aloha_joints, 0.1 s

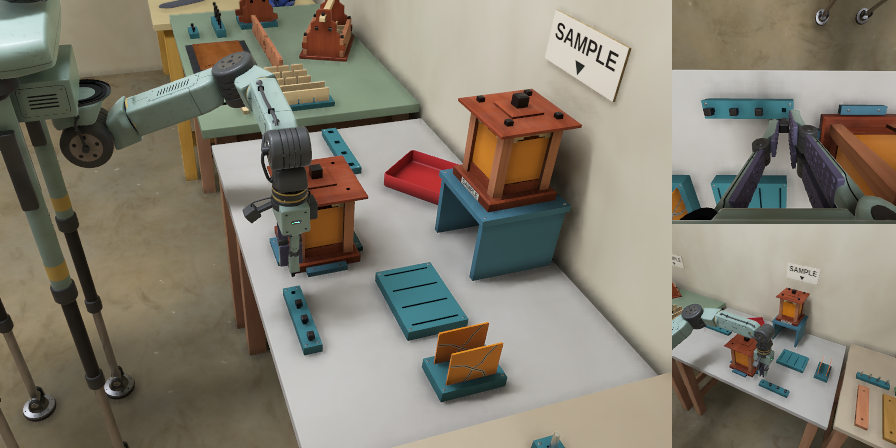R joints 6 110 90 86 -110 -92 -92, 579 -431 103, 0 0 -100, 0 100 0, 12. Torso joints 583. Base. Camera 374 -1323 859, 25 77 -59, 95 -30 2
[0.107, 1.923, 1.566, 1.493, -1.918, -1.604, -1.604, 0.10, 0.583, 0.000, 0.000, 0.000]

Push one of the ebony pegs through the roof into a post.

[0.115, 1.981, 1.520, 1.415, -1.967, -1.683, -1.559, 0.06, 0.582, 0.000, 0.000, 0.000]
